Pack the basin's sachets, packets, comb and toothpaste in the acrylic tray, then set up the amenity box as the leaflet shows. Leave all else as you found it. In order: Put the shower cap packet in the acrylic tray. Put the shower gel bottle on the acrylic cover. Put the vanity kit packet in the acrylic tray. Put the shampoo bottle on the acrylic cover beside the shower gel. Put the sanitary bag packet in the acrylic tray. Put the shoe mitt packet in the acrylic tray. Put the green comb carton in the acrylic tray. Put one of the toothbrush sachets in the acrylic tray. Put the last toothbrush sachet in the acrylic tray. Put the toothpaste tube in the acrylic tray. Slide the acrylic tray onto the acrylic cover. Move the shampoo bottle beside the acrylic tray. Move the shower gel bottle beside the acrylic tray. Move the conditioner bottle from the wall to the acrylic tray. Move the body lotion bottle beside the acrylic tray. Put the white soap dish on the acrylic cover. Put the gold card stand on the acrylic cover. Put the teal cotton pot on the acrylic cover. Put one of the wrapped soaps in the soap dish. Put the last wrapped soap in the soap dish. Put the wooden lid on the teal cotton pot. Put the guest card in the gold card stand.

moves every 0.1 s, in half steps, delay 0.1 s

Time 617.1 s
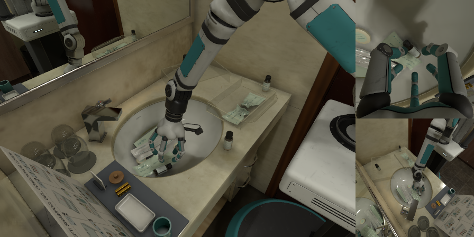C543 R485664386478594474419468450061t500462647i536488646m523531647r477531647l463488647e549519377

hold
R502516499502500499500
R502534499
R500554500501500498500
R498564501503502495500
R500562500
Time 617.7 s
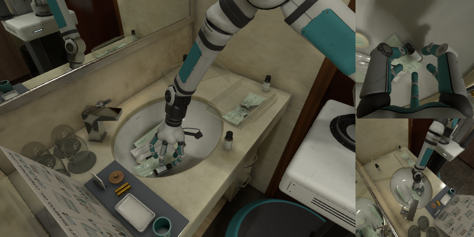C543 R484670386480595475419470450061t500462647i536488646m523531647r477531647l463488647e545524378

R502550499
R504534501
R502524501
R502512499
Rt500496501
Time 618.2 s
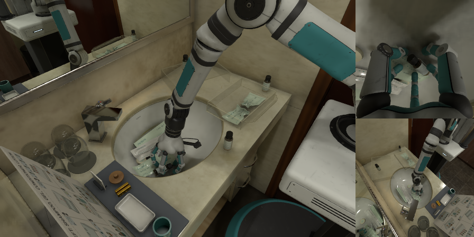C543 R484682386481595476418472450059t500465645i536488646m523531647r477531647l463488647e540533380

Rt500495502i502499501
Rt500494502
Rt500497502i501499501m499499500r501499500l501501500
Rt500501502i497500501m497496500r503496500l505502500
Rt500505502i494501501m495493500r505493500l508503500
